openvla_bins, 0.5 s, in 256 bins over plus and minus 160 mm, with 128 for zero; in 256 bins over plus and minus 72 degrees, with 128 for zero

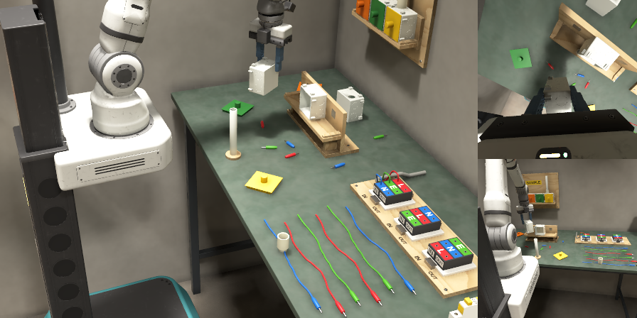R 85 -265 1909, -1 85 53, 83 30 -47, 48. Base. Camera 1015, 0 -84 -54

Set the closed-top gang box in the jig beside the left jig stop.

140 144 188 129 62 86 100 128 128 128
